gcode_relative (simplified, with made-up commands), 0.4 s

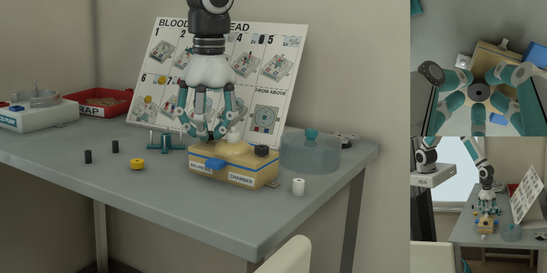R 540 -110 77, 0 -1 -100, -32 -95 1, 31, tips 0 -24 146, 24 -8 146, 12 19 146, -14 19 146, -23 -8 147. Base. Camera 2 -778 337, 59 75 -30, 79 -62 2

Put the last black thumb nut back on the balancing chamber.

G91 G1 X0.6 Y-0.9 Z0.0 A-0.1 B0.1 C45.8 S34.2
M100 (thumb) 0.0 0.1 1.0
